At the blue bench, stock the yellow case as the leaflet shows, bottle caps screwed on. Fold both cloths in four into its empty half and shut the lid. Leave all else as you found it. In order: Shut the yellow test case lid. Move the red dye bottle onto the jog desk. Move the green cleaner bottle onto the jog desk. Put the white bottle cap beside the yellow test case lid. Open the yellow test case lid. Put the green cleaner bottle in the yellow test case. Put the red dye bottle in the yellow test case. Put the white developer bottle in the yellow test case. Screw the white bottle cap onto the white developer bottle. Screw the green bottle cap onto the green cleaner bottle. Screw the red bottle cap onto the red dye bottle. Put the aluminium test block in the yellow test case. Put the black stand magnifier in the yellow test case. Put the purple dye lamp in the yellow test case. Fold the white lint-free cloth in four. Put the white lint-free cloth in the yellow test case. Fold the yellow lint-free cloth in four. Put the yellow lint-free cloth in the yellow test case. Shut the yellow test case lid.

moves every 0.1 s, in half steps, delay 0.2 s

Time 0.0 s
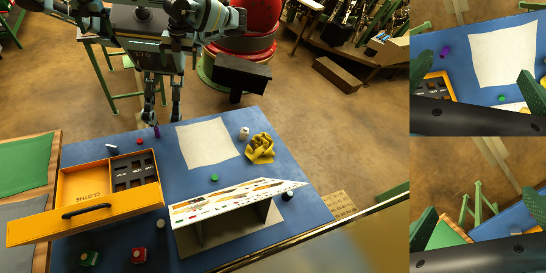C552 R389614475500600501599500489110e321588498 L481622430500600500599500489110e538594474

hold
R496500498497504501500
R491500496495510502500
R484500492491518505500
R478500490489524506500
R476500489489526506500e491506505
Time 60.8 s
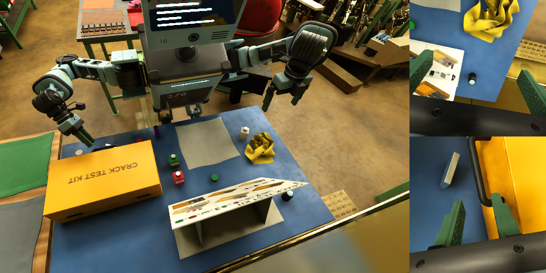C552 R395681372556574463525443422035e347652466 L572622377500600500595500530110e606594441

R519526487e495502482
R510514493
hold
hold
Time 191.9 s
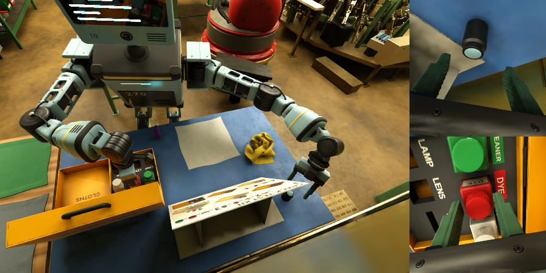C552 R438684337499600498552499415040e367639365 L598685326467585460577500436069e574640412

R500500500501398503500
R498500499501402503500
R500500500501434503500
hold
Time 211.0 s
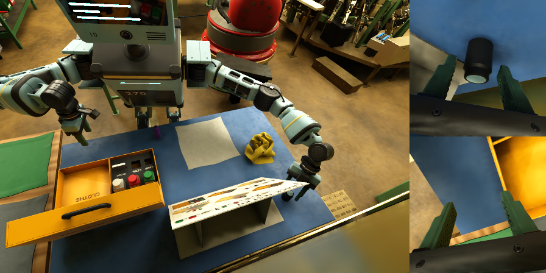C552 R388664374500600499514499401059e315628392 L595696326467585458578500438054e575644415

hold
R500500500
hold
L500500500500500500493
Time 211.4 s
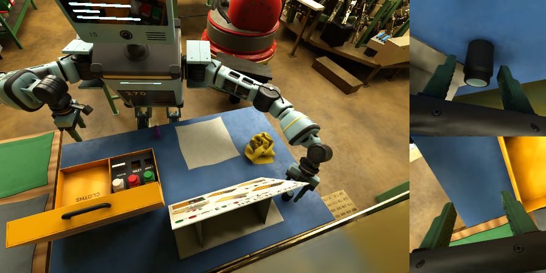C552 R385664375500600499513499401059e313628394 L595696326467585458578500438054e575644415

hold
hold
L500500500500500500493
hold
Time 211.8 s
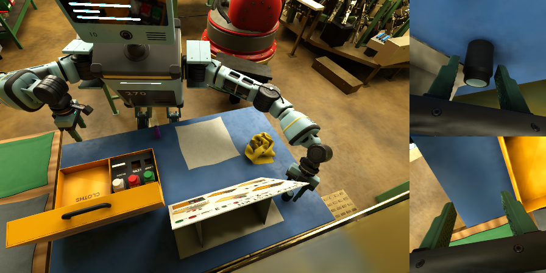C552 R385664375500600500513500401059e313628394 L595696326467585458578500438047e575644415

L500500500500500500493
hold
L500500500500500500493
hold
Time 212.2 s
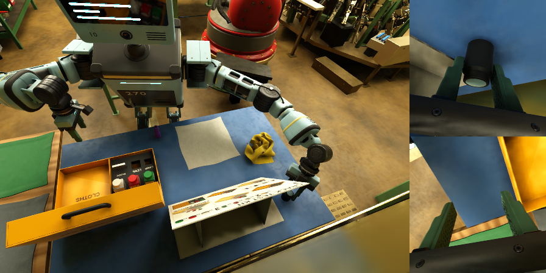C552 R385664375500600500513500401059e313628394 L595696326467585458578500438035e575644415

L500500500500500500493
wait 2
L507478508
L511452518
L512432532
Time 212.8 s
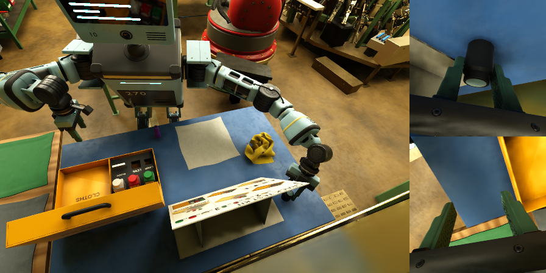C552 R385664375500600500513500401059e313628394 L596695326467585458578500438034e575644415

L508424545
L495434564
L477452578
L466462583
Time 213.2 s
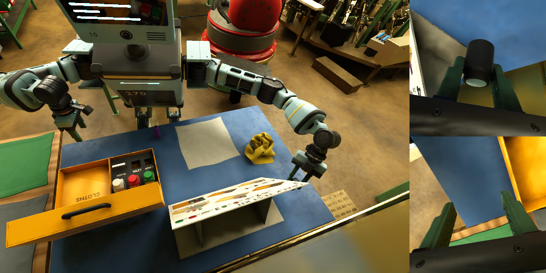C552 R385664375500600500513500401059e313628394 L597680336468585458578499438034e581639428

L459466580501502503500
L442472568
L426478552
L411488530e500500542
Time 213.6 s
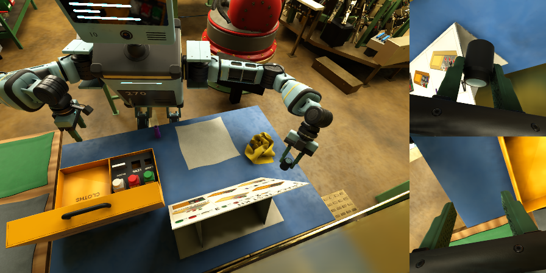C552 R385664375500600500513500401059e313628394 L585671354468585458578499438034e585636449

Re499496502 L405496511e502504521
L401500501e501502507
L402498499e501498498
L401500501e501500489
